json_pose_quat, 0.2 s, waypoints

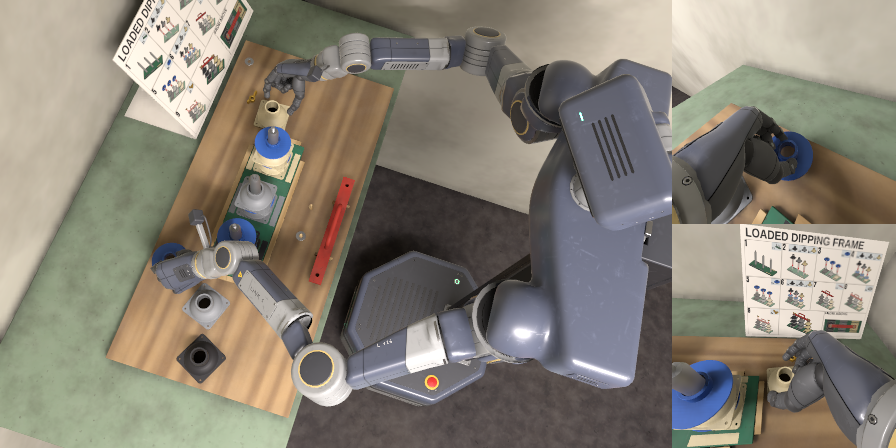R 613 -228 127, 16 47 -87, 94 -34 0, 35, tips 15 12 124, 15 82 126, 6 43 74, -10 40 64, -22 39 59. L 716 205 67, 38 -32 -87, -64 -76 0, 16, tips 15 -25 124, 15 -68 125, 6 -43 72, -10 -40 63, -21 -39 57. Base. Camera 378 457 1343, 1 -34 -94, -95 -30 10
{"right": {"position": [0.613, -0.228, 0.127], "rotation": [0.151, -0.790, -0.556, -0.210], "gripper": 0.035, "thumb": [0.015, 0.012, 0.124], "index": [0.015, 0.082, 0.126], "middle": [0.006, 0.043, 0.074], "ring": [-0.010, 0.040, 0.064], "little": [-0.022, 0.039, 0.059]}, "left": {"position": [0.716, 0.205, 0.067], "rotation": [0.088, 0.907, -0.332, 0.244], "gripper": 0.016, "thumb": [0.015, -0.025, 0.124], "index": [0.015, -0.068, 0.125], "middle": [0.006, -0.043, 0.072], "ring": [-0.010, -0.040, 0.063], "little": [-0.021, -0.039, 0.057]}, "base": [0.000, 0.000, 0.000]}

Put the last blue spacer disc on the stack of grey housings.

{"right": {"position": [0.632, -0.243, 0.105], "rotation": [0.149, -0.790, -0.556, -0.211], "ring": [-0.010, 0.040, 0.065], "little": [-0.021, 0.039, 0.059]}, "left": {"position": [0.709, 0.195, 0.111], "rotation": [0.093, 0.900, -0.351, 0.241], "gripper": 0.001, "thumb": [0.016, -0.041, 0.120], "index": [0.017, -0.052, 0.121], "middle": [0.006, -0.043, 0.069], "ring": [-0.010, -0.040, 0.060], "little": [-0.020, -0.040, 0.055]}}
